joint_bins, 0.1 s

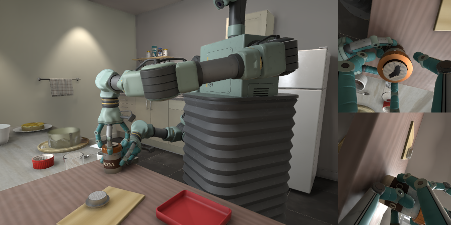R joints 2 16 -9 107 -129 66 127, 473 -74 25, 50 79 -34, 45 9 89, 57, tips 0 26 103, 9 9 148, -61 36 147. L joints 79 -1 -87 74 -137 109 116, 502 -85 97, 0 0 -100, 24 97 0, 87, tips 0 51 146, 45 -26 146, -45 -26 147. Torso joints 405. Base. Camera 578 672 341, -37 -92 -16, -93 37 0

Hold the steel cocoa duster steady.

128 128 128 128 128 128 128 75 128 128 128 128 128 128 128 128 128 132 128 122 129 136 121 92 156 128 128 128 128 128 128 128 128 128 128 128 128 128
